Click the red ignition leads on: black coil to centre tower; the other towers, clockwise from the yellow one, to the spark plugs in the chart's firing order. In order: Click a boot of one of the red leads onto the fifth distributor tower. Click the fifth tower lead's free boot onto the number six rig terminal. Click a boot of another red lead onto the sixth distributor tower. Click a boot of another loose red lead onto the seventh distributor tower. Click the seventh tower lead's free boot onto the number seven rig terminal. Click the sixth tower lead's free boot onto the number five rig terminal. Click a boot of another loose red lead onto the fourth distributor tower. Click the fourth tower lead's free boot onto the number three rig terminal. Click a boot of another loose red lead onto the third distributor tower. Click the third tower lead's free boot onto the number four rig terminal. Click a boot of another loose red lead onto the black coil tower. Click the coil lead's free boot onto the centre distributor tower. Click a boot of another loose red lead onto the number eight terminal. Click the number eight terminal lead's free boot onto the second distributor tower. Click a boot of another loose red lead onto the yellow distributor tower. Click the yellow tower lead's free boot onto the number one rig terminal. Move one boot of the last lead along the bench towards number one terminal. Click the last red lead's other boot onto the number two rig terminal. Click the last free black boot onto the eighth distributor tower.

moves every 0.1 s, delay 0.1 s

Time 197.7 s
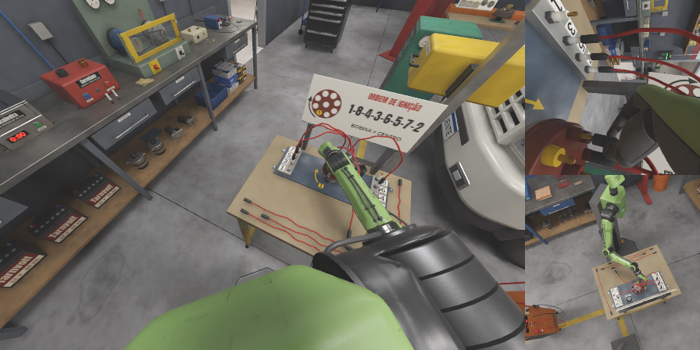C555 R584658390564564543443501582002t513534623i516558625m507545562r490543555e583616280 E482556

hold
hold
hold
hold
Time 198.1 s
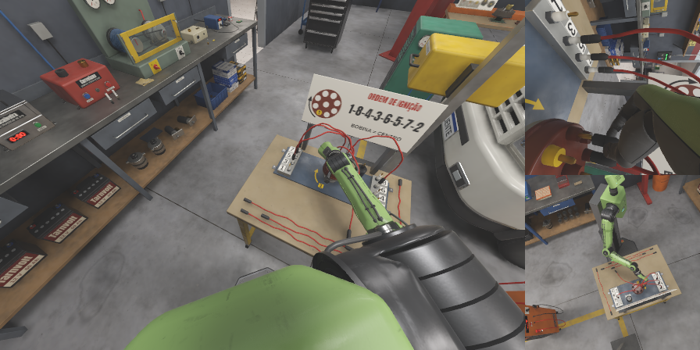C555 R584658390563564543443501582001t513535623i516558625m507545562r490543555e583616279 E482556

R503504500t506521492i504479491
R503502501498502500500t502508497i501492497
R503501501t499499500i500501500
R503500501t498498500i500502500
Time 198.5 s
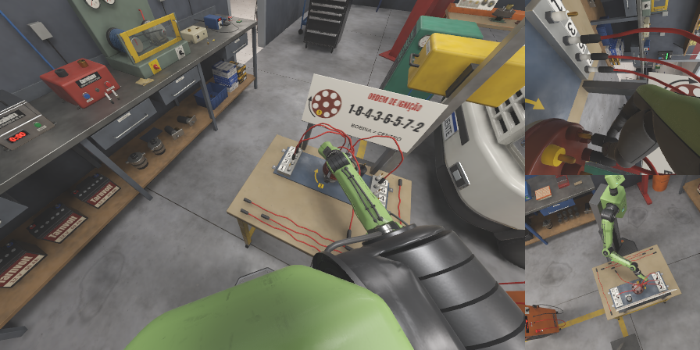C555 R584658390564564543444501583001t515535623i516558625m507545562r490543555e583616279 E482556

R502495501500501500500t498497500i500503500
R502490501t499498500
R500491500500501500500i500501500
hold
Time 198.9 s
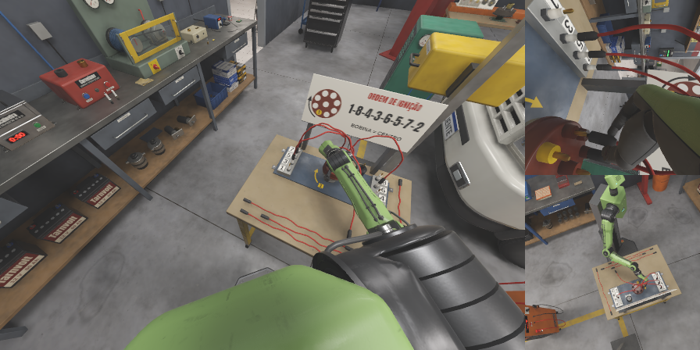C556 R584656389564565541445502584007t514531623i516561625m507545562r490543555e583616279 E482556

Ri500501500m500500502r500499502
Ri500501500m500499505r500498504
Rt501502501i500497500m500499512r500497510
R501500500r500498509
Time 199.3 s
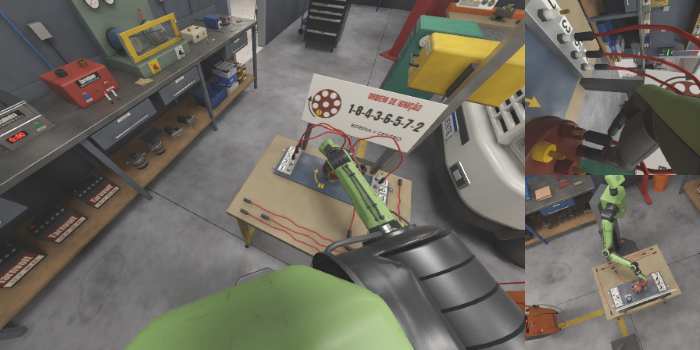C556 R584655389565565540446502584008t514531623i516563625m507545564r490542557e584616279 E482556

Rt501503501i500496500
R501500500t501504500i500501500
Rt501505500
Rt501508498i501492498m500500499
